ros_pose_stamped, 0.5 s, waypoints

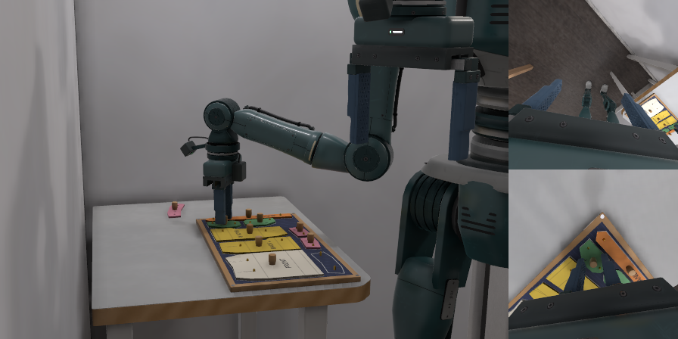R 226 -478 32, -1 0 -100, -85 -52 0, 30. L 517 169 307, 0 0 -100, 0 -100 0, 110. Base. Camera 1091 579 423, -65 -73 -21, -74 67 0
right_pose: {position: {x: 0.2256, y: -0.4780, z: 0.0323}, orientation: {x: 0.873, y: -0.488, z: -0.003, w: 0.001}}
right_gripper: {position: 0.0296}
left_pose: {position: {x: 0.5170, y: 0.1692, z: 0.3068}, orientation: {x: 1.000, y: 0.001, z: 0.000, w: 0.000}}
left_gripper: {position: 0.1100}
base: {forward: 0.0000, left: 0.0000, turn_left: 0.000}

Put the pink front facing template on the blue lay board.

right_pose: {position: {x: 0.2249, y: -0.4824, z: 0.0491}, orientation: {x: 0.871, y: -0.491, z: -0.003, w: 0.001}}
